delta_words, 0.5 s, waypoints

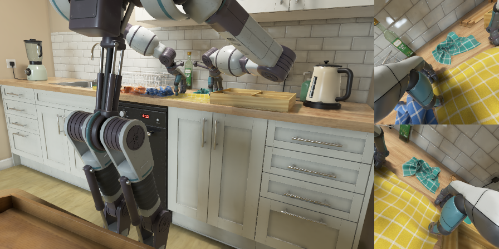R 171 197 1461, 1 100 0, 48 0 88, 61, tips 21 17 153, 30 98 155, 6 98 154. L -43 196 1582, -1 100 1, -47 1 -88, 51, tips 21 -25 153, 30 -96 154, 6 -96 154. Base. Camera 1128, 1 25 97, 100 -3 0

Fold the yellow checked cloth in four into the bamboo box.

R right 2 down 1 away 4 tipaway 0 close 1t500500500m500500500 L right 2 down 1 away 4 tipaway 0 open 9t500506500i500498500m500498501 B500500500
